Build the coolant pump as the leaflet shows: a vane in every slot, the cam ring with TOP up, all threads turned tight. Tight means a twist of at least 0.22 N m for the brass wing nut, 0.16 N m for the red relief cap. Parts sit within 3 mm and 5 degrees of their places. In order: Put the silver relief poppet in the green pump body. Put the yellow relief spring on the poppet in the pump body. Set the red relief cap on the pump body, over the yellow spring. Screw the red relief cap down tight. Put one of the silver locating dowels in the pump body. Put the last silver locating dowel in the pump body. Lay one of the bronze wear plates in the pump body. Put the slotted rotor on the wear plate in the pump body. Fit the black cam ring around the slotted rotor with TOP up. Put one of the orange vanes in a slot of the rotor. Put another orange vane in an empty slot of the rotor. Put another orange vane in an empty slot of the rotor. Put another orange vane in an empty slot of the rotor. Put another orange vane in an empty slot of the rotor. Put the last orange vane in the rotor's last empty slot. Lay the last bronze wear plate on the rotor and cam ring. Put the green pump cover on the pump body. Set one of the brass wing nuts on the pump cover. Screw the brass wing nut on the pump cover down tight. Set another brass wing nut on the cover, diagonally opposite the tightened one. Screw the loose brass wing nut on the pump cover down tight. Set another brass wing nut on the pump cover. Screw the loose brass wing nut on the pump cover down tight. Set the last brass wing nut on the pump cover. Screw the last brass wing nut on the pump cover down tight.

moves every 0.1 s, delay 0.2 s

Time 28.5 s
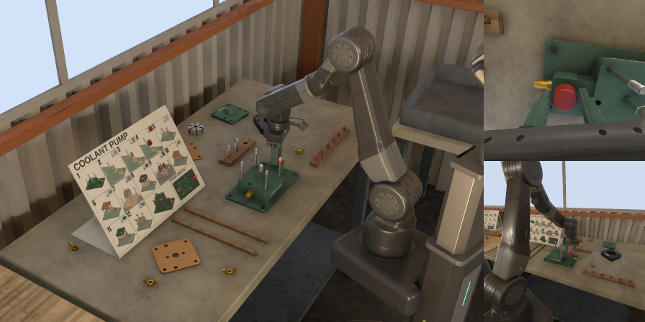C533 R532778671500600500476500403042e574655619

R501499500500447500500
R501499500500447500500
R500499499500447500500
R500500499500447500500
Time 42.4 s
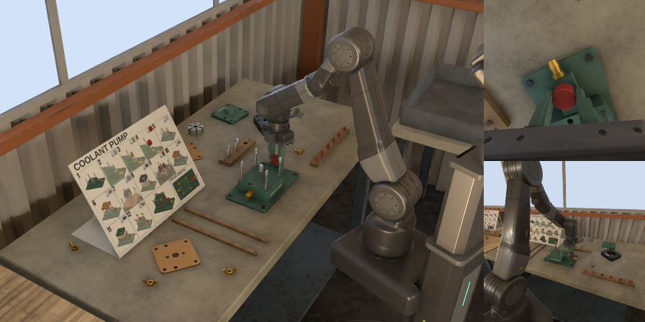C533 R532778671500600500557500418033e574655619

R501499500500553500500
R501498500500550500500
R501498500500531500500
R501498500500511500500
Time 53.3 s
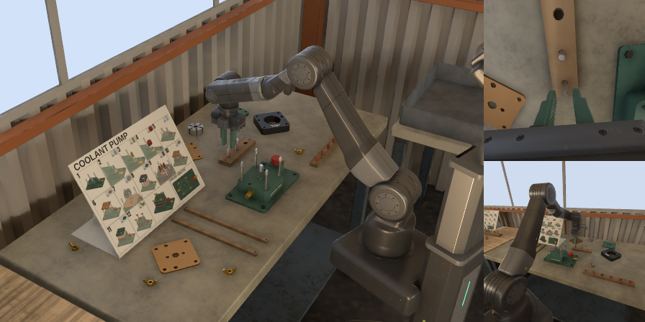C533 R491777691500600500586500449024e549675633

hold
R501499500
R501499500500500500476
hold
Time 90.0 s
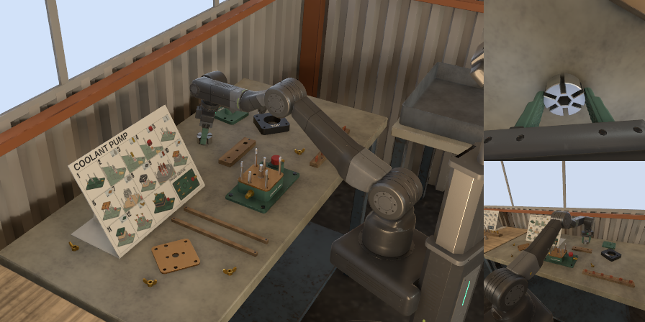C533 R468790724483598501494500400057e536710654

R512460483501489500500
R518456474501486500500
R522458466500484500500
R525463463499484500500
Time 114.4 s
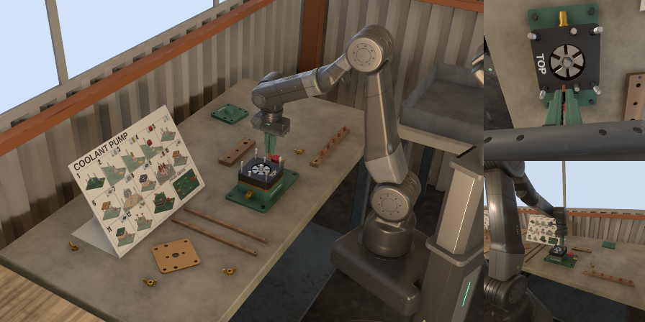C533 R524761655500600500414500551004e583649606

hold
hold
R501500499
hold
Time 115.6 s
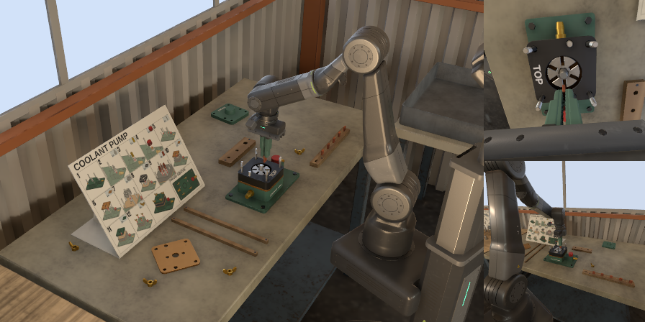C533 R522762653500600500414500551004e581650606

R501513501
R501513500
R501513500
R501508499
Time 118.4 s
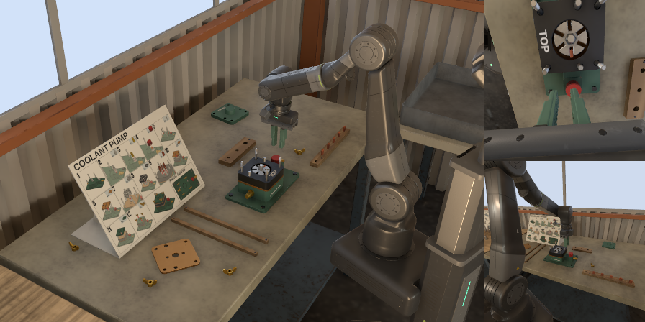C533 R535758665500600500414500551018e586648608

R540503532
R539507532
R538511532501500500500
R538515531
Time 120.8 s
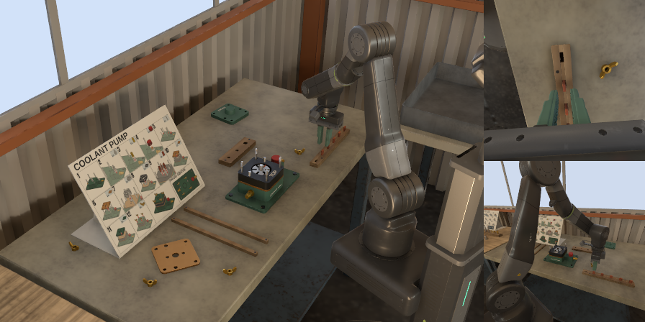C533 R575778699500600500414500551018e590655634

R500514499
R500507498
hold
hold
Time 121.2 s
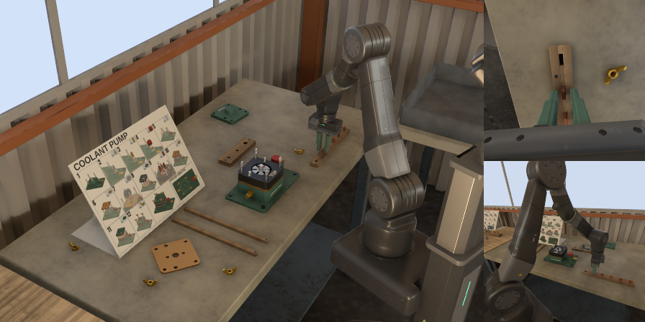C533 R575786699500600500414500551018e588658638

R500499499500500500482
hold
hold
hold
hold
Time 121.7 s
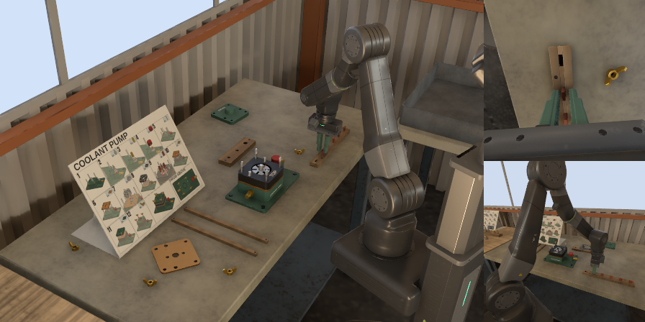C533 R575786699500600500414500551005e588658639

hold
R501498499
R501489499
R499478498500499500500
R493468494500493500500
R485464488500487500500
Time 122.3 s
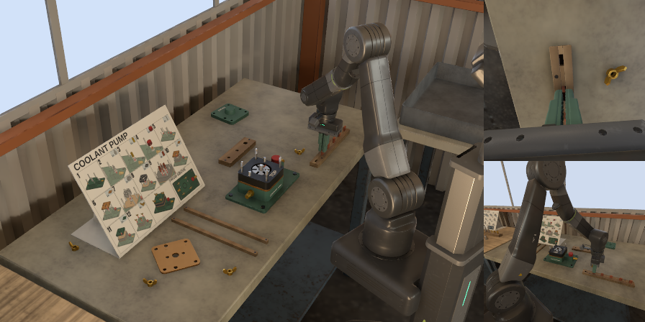C533 R575784699500600500414500551004e588658638

R476464480500484500500
R469468475500482500500
R463474471500481500500
R461478470500481501500
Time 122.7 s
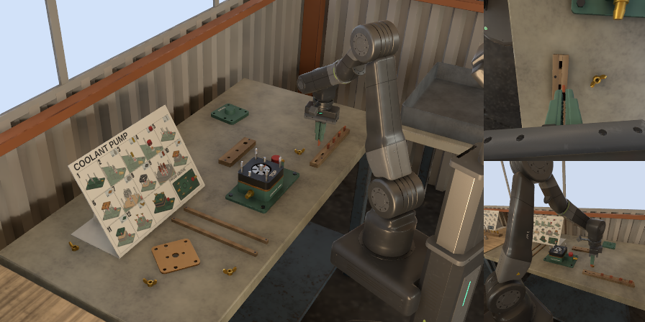C533 R569770694500600500407500536004e591652626

R460483469499481501500
R459486468499481500500
R458490467500481500500
R458493467500481501500
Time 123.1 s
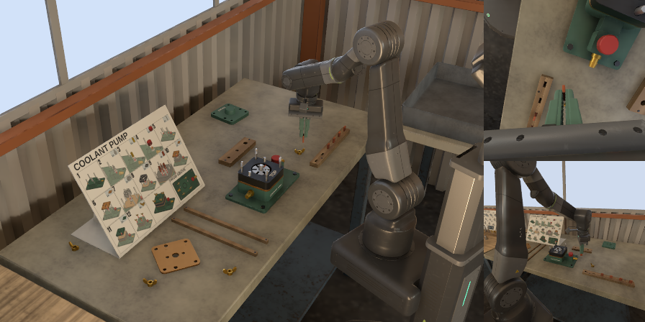C533 R553760682500600500400500509004e590649615

R458496467499481501500
R458498468499481500500
R458503468500481500500
R460507469500482501500
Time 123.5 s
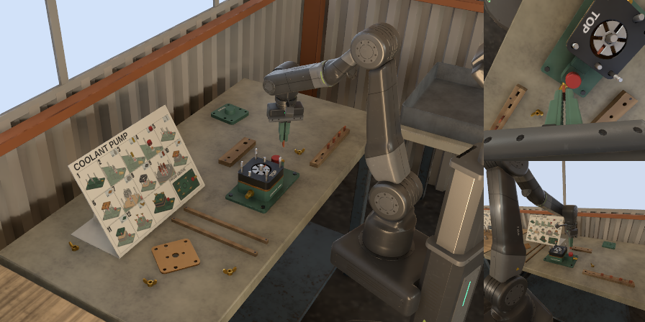C533 R535757668500600500402500480004e587649610

R469511476499485501500
R479512484499490501500
R490508492500495501500
hold
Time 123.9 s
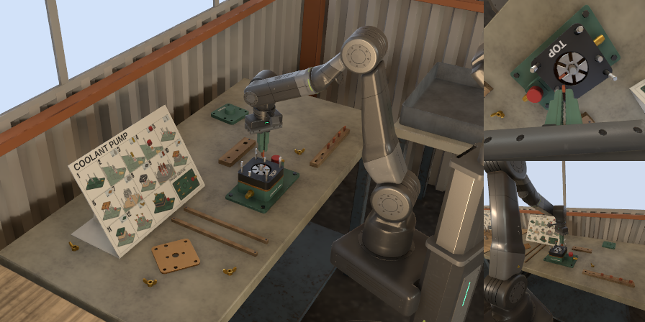C533 R518760655500600500410501456004e579650607

hold
hold
hold
hold
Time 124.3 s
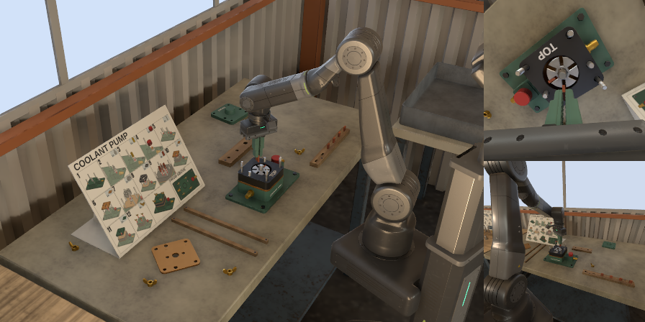C533 R516762653500600500412500452004e577651607

hold
R501500501
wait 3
R501506499500499499500
R501514498500498499500
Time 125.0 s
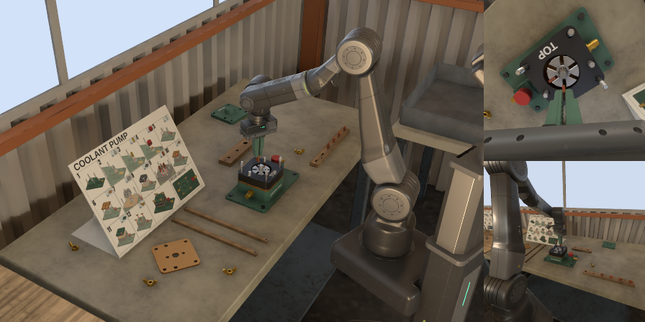C533 R516762654500600500412500452004e577651607

R501516498
R501512499
R501512500
R501513500
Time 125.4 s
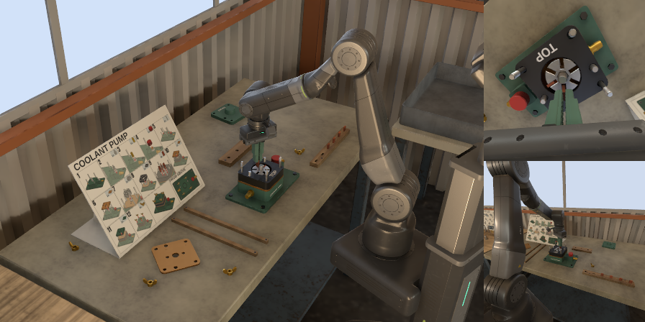C533 R516767653501600500413501450004e574652608

R501508500
R501502500
hold
hold
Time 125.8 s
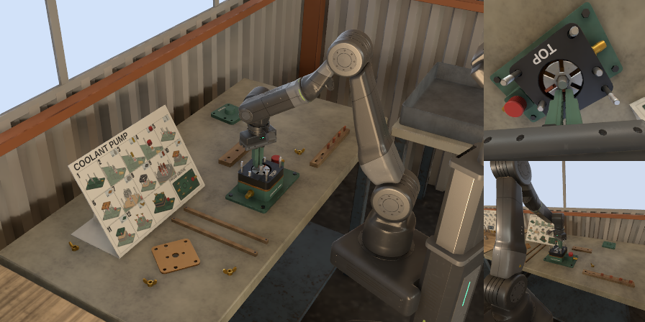C533 R516771653501600500413501450004e572654609

R501499499500500500510
hold
hold
hold
R502494501
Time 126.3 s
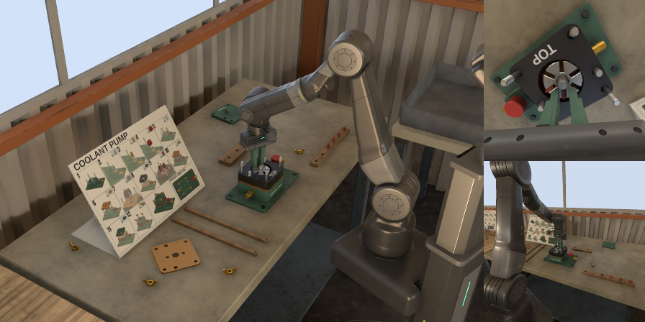C533 R516771653501600500413501450014e572654609

R504484503500501500500
R513479510500506500504
R528484522500512500500
R539492531500517500500
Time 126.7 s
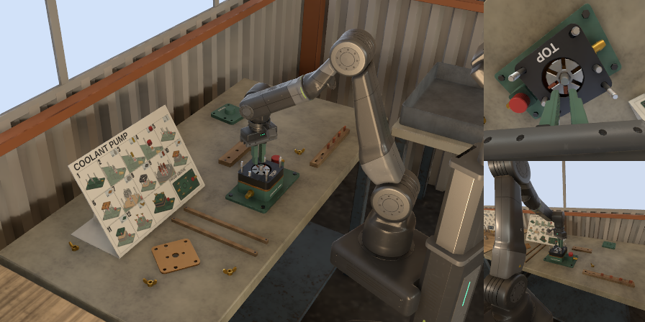C533 R517767654501600500412501452018e573653609

R543496535500519500500
R544499536500519500500
R544501536500519500500
R544503535501519500500
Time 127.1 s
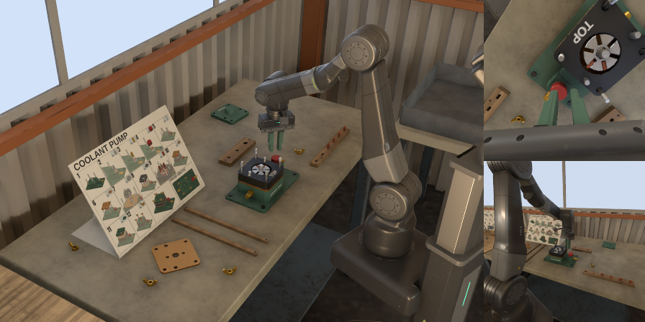C533 R533764668500600500403500475018e581650612

R543504535501519500500
R543505535500519500500
R543506536500519500500
R543508536501518499500
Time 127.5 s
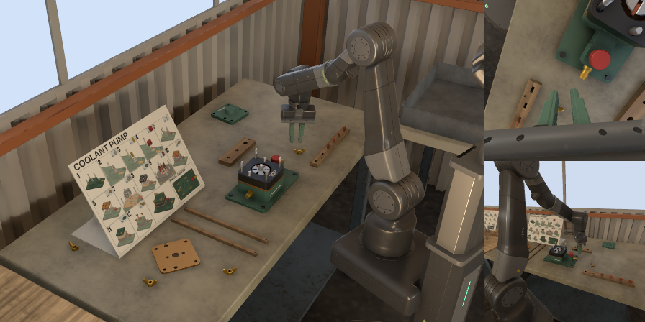C533 R551765683499600500400500503018e587651618

R543511535501518499500
R542514534501519499500
R540518533500519500500
R534520527500516500500
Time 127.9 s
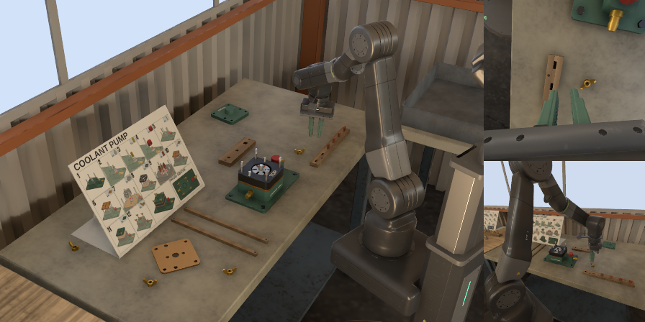C533 R569769698500600500405500530018e590653628

R524519519501513499500
R514514510501508499500
R505506504
hold
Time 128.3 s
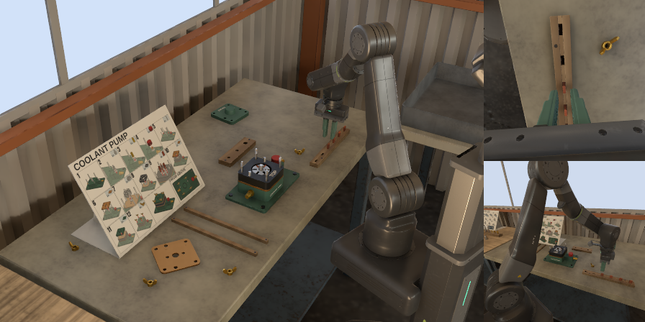C533 R581778709500600500414500550018e592658639

hold
hold
hold
hold
R500499498
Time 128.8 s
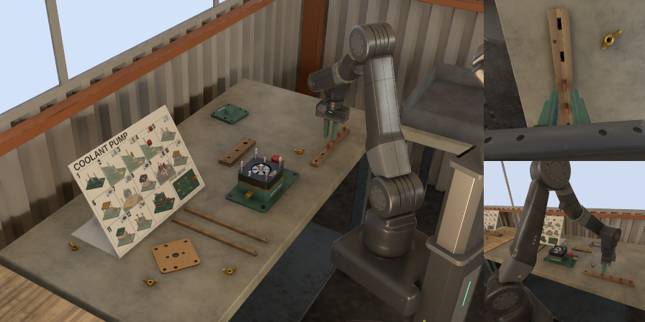C533 R582779710500600500414500551018e592658641

hold
R499499498
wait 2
R501508499
R500516500
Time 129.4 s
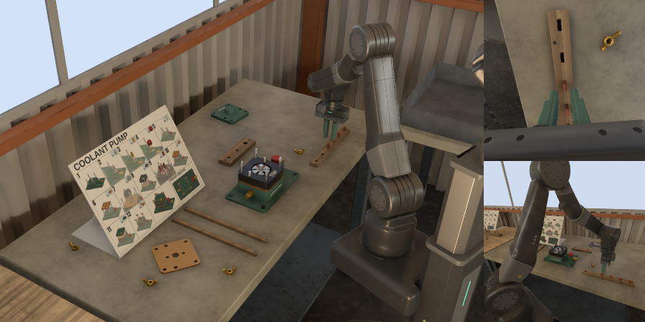C533 R582778709500600500414500551018e592658641

R500517500
R500513499
R501507498
R500502499
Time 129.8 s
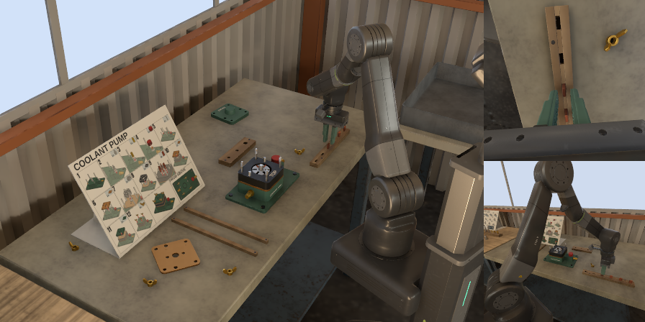C533 R582784710500600500414500551018e591660644

R500499499
R500499499500500500482
hold
hold
hold
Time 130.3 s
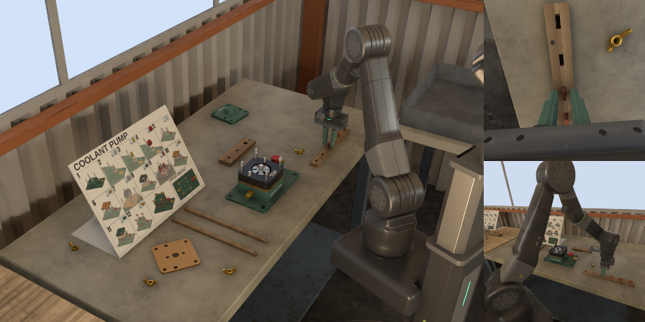C533 R582786710500600500414500551018e590661645

hold
hold
R500498499
R500489499
R499479498500501500500
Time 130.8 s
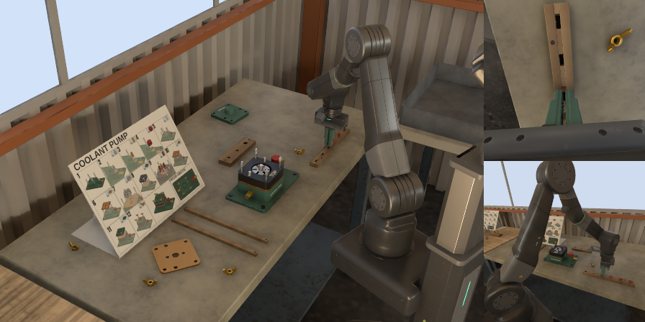C533 R582786710500600500414500551004e590661645

R495470494500505500500
R489465489500509500500
R480464481500512500500
R473465475500514500500
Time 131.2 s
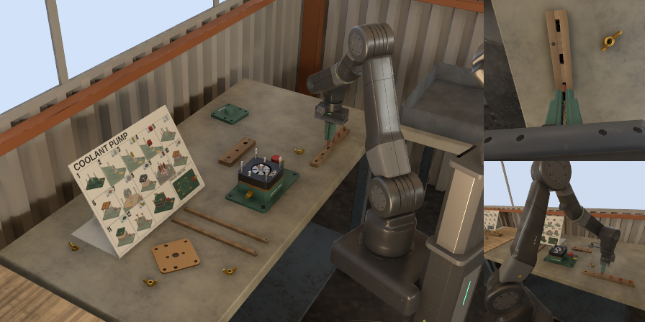C533 R581778709500600500416500554004e592658640

R468470471500515500500
R466475469500516500500
R464480467499516500500
R463483466499515501500
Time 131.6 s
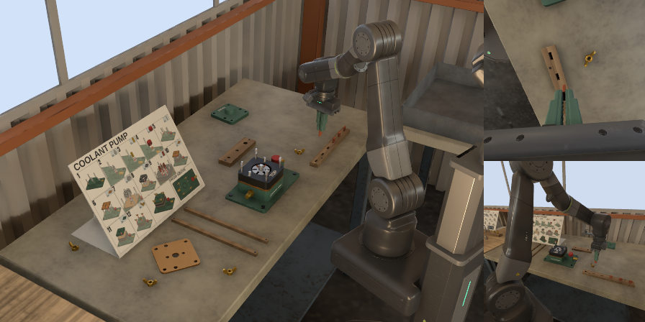C533 R570764699500600501428500569004e592652627

R462486466500515501500
R462489465500515500500
R462491465499515500500
R462494465499515501500
